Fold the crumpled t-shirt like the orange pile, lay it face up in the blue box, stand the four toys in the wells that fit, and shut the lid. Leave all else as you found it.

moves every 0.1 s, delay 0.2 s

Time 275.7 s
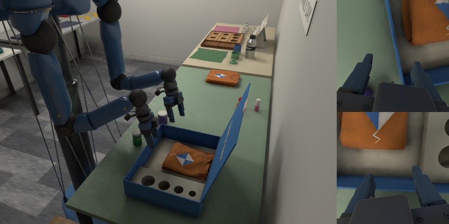C533 R483686472525597498487501401066e393655463 L511686518518596480430499429068e432655563

R480501525500489498500 L485503528500518499503
R480502525500489499500 L486503528499518499500
R480503524501489499504 L486503528499517500500
R481502524501489498500 L486503528500517500500
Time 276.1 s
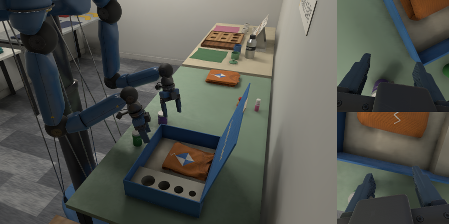C533 R474687483528596502505501400066e385655460 L504688530513596474413499451075e423655566

R481502524500489498505 L486502528500518499505
R481502525500489499500 L485503528499518499500
R480502525501488499500 L485503529499518499500
R480502524501488498500 L485503529500518500500
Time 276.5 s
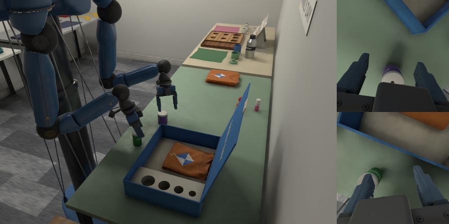C533 R466688494530595507522500402071e379654456 L498689543507595470403499476080e417654564

R482502523500490498500 L486503526500517500500
R489501514500494499500 L492502516500511500500
R496501504 L498500505500504500503
hold
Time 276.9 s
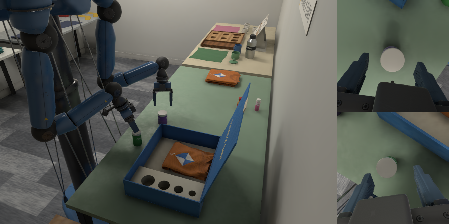C533 R457689504531594512538499408071e377653451 L491690555499595467400500503080e416654560

hold
hold
L500500500500500500503
hold
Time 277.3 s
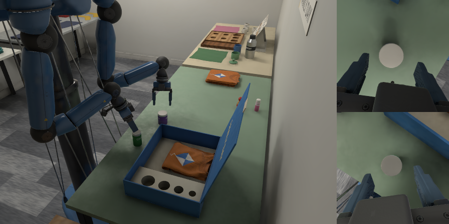C533 R456690505530594513540500408071e376653450 L491690557498595467400500506080e416654560

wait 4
R501500500
hold
hold
hold
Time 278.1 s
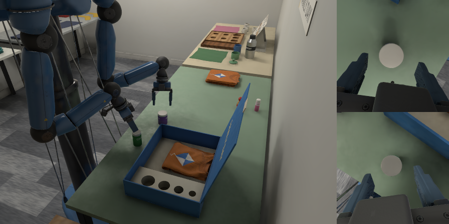C533 R456690505530594513540500408071e377653450 L491690557498595467400500506083e416654560

R501510501 L500507497500504500500
R502520503 L500515494500509500500
R504522504 L499519494500511500500
R505521504 L499519495500511500500
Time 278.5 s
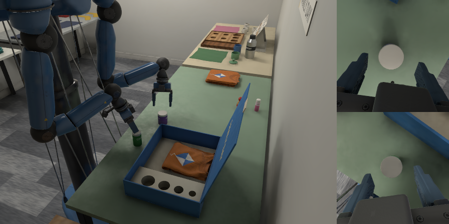C533 R456691506530594513540500408071e377653450 L491692556497595467400500509083e416654560

R505520503 L499520496
R505519503 L499521498501502500500
R505518503 L499522498
R505516502 L499521498
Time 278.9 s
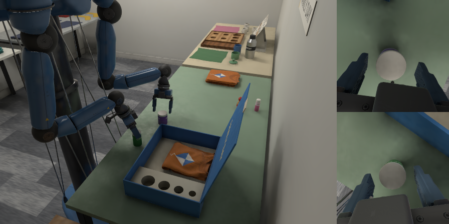C533 R459702507530594513540500408071e377653451 L491702554492595468403500523083e416654561

R503509501 L499512499
L500503500
R500500500
hold
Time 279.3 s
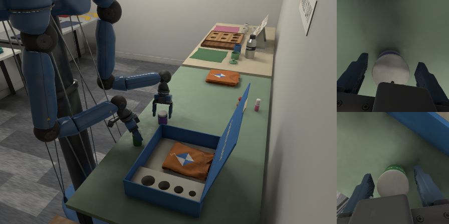C533 R460708508530594513540500408071e379653452 L490709553492595469403500524083e416654561

R500499500500500500495 L500500500500500500495
hold
R500500500500500500495 L500500500500500500495
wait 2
L500499500500500500495
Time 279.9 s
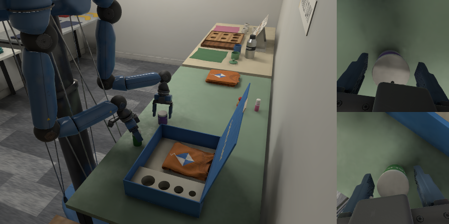C533 R460708508530594513540500408071e379653452 L490709553492595469403500524081e416654561

hold
L500500500500500500495
R500500500500500500495
hold
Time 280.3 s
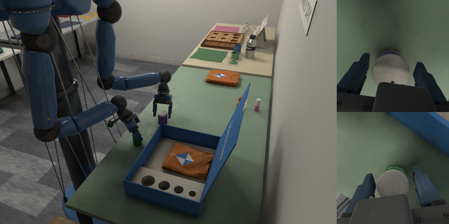C533 R460708508530594513540500408066e379653452 L490709553492595469403500523078e416654561

R500500500500500500495 L500500500500500500495
hold
R500499500 L500499500500500500495
hold
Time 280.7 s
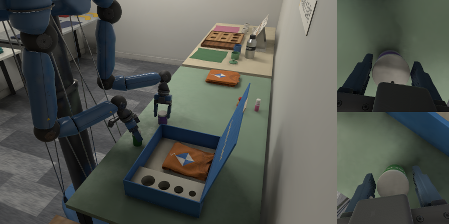C533 R460708508530594513540500408066e379653452 L490709553492595469403500523068e416654561

L500500500500500500495
R500500500500500500495
L500500500500500500495
R500500500500500500495
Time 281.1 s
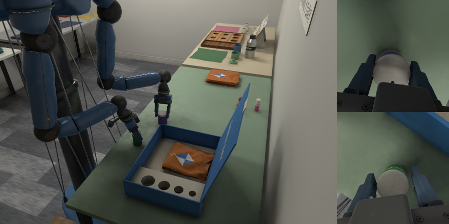C533 R460708508530594513540500408061e379653452 L490709553492595469403500523058e416654561

L500500500500500500495
R500500500500500500495
hold
R500500500500500500495
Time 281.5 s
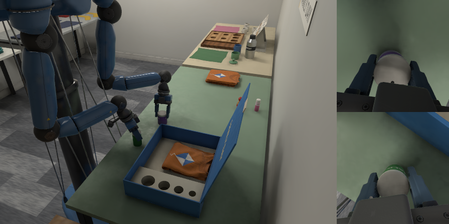C533 R460708508530594513540500408050e379653452 L490709553492595469403500523056e416654561

hold
R500500500500500500495
hold
hold
R500500500500500500504
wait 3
R500485500
R500470500
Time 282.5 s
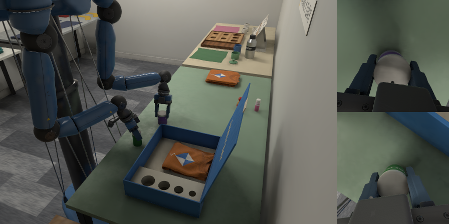C533 R460708508530594513540500408045e379653452 L490709553492595469403500523056e416654561

R500465500
R501466499
R502464496500503500500
R504463491500507500500
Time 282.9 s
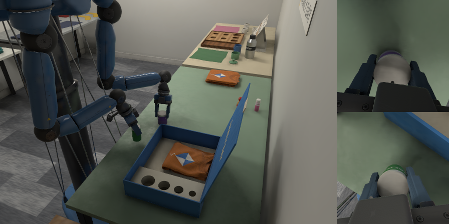C533 R460698508530594513540500408045e379654453 L490709553492595469403500523056e416654561

R507467486500508501500
R508474481500508501500
R510484477500510500500
R512493473499511499500
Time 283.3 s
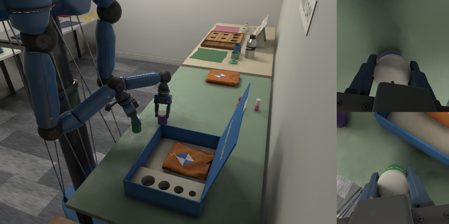C533 R462682504531594511532500405045e382654455 L490709553492595469403500523056e416654561

R513497468499511500500
R514498463500512500500
R517498459500512500500
R518499456499512500500
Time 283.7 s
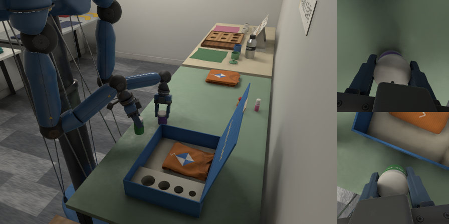C533 R467677492532595506517500401045e382654458 L490709553492595469403500523056e416654561

R519499455499512500500
R519499454499512499500
R519500455499512499500
R519500456500511500500
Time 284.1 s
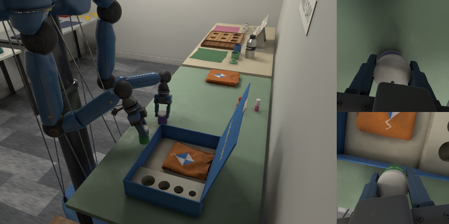C533 R475677473532595500498501400045e384655461 L490709553492595469403500523056e416654561

R521500454500510500500
R523502453499510500500
R524504452499510500500
R524505453499509500500
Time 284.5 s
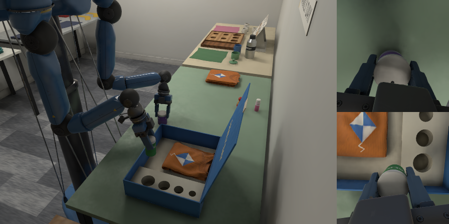C533 R484677453532595495482501402045e393655463 L490709553492595469403500523056e416654561

R520507462499509500500
R515508472500508500500
R509509484500505499500 L500500501
R505511493
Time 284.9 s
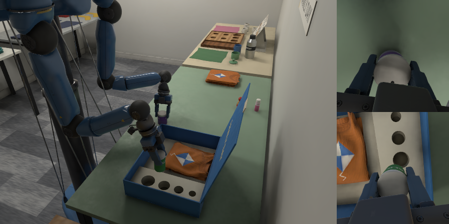C533 R493679435531595490469500405045e404654459 L490709553492595469403500523056e416654561

R502515497
R502518498 L500500500
R502521498
R501521499
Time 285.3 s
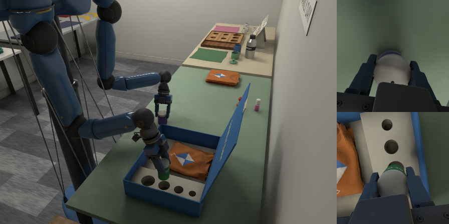C533 R496685428531594488463501407045e406654458 L491709553492595469403500523056e416654561

R500513500
hold
hold
hold
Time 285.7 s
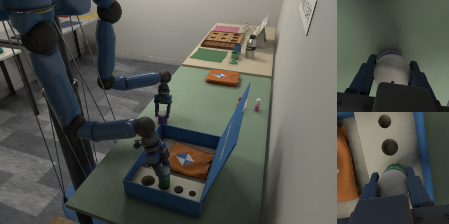C533 R497693428531594488463501407045e404654459 L491709553492595469403500523056e416654561

R499502500
R499505501
R499507501
R500507500
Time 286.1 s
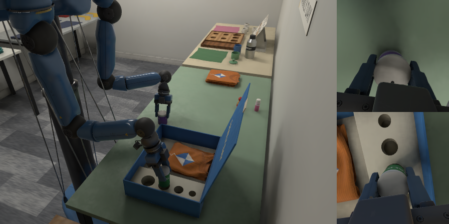C533 R497694428531594488463501407045e404654459 L491709553492595469403500523056e416654561

R500507500
R500507500
R500507500
R499507500
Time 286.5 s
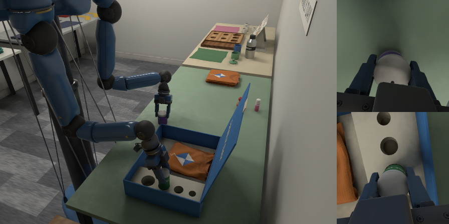C533 R497697428531594488463501407045e404654459 L491709553492595469403500523056e416654561

R499508500
R500508500
R500508500
R500508501
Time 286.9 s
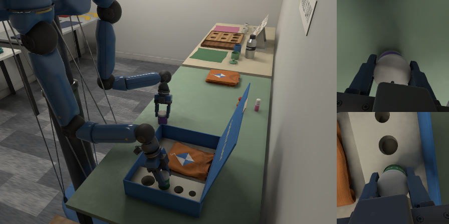C533 R496701428531594488463501407045e403654459 L491709553492595469403500523056e416654561

R500509501
R500509500
R500505500
hold
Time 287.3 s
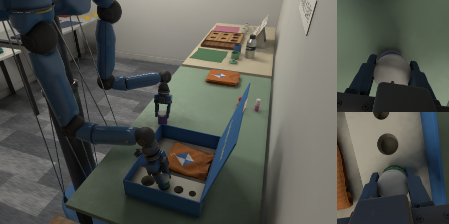C533 R496705428531594488463501407045e402655460 L491709553492595469403500523056e416654561

hold
R500501500
R500502500
hold
R500501500
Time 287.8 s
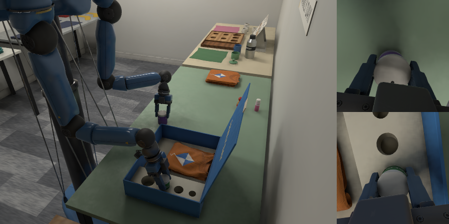C533 R497706428531594488463501407045e402655460 L491709553492595469403500523056e416654561

hold
hold
R500501500500500500521
hold
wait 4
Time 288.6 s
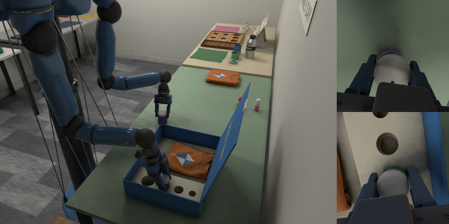C533 R497707428531594488463500407057e402655460 L491709553492595469403500523056e416654561

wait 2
R498486500 L500490499
R497471501 L500479499
R496467502 L500474499
R495468502 L501472498499499500500
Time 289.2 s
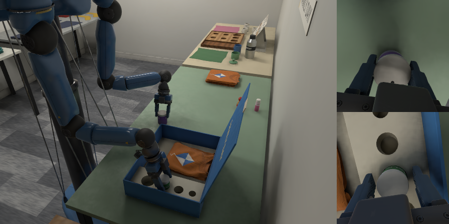C533 R496705428531594488463500407066e402655460 L490707553492595469403500523056e416654561

R492467499500501500500 L502470494499492500500
R491466496499503499500 L503469489500485500500
R488469493499504498500 L503471483500483500500
R484473489499504498500 L504473478500482500500
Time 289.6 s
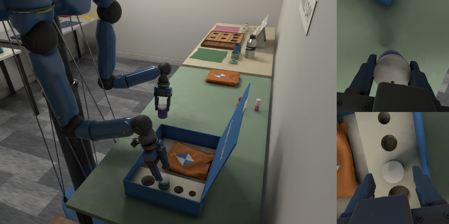C533 R494690428531594488463500407066e402655460 L491695552494595468402500518056e416654561

R479480482499504498500 L504478470500482500500
R475486476499505497500 L505482462499482500500
R471491472498506497500 L505487455499482500500
R470495469498506498500 L503491450499483500500
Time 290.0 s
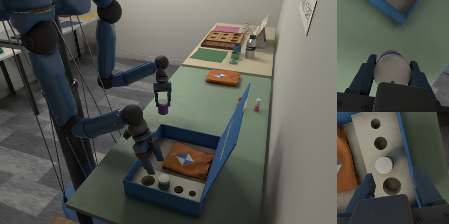C533 R487678423533593484457500410066e399655460 L493683542503595469400500491056e416654564

R471497471499505499500 L500495449499487499500
R473499473500504499500 L498498449499492500500
R475501475500504500500 L496500447499494500500
R476500476499504501500 L495500446500495500500
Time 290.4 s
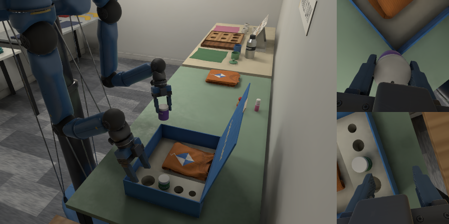C533 R474675410535591480450500414066e393655462 L494679521511595470406501467056e420654569

R477500477499504500500 L494500446500495500500
R478500478500504500500 L493499447499495500500
R480500481500504500500 L492499449499495500500
R483500484500504500500 L492500451500494500500
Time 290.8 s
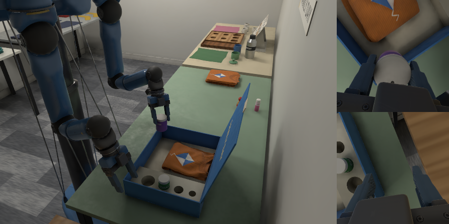C533 R463675399534591478445500417066e392655464 L492679497514595471409501459056e430655565

R485500486500503501500 L492500453500495500500
R487500488500502501500 L491500455499496500500
R489499490 L490501455499496500500
R489499490499502500500 L490501455500496500500
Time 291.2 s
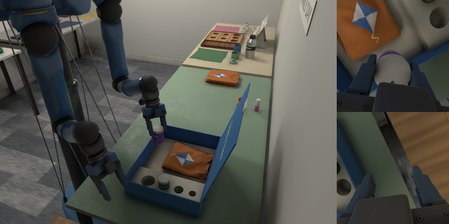C533 R455675392533591476440501420066e392655464 L488679475516595472413501451056e438654553

R489500490 L490501456500496500500
R490500491500501500500 L490502459500495500500
R492499493500501500500 L491503463499495500500
R493500494500502500500 L492503467499496500500
